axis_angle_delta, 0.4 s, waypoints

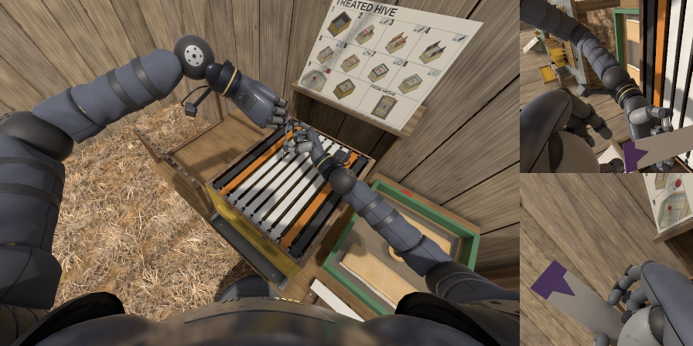R 568 -77 397, 32 94 -7, 92 -30 25, 21, tips 17 22 106, 17 71 108, 6 45 64, -10 42 57, -22 41 52. L 518 -43 504, 54 -61 -58, 82 54 20, 13, tips 15 -27 124, 15 -67 125, 7 -44 74, -10 -41 66, -21 -40 60. Base. Head 0 54. Camera 123 0 808, 58 0 -81, 0 -100 0

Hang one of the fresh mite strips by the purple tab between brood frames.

right position: -0.4 0.0 -0.1; rotation: -0.55 -0.35 0.76 15.9; gripper: 0.6; thumb: 0.0 0.3 -0.1; index: 0.0 -0.5 -0.2; middle: 0.0 0.0 0.0; ring: 0.0 -0.1 0.0; little: 0.1 -0.1 0.0
left position: -1.7 0.7 0.0; rotation: 0.39 -0.67 -0.64 11.9; gripper: 1.3; thumb: 0.0 -0.1 0.0; index: 0.0 0.0 0.0; middle: 0.0 0.1 0.0; little: -0.1 0.0 -0.1
base: 0.0 0.0 0.0
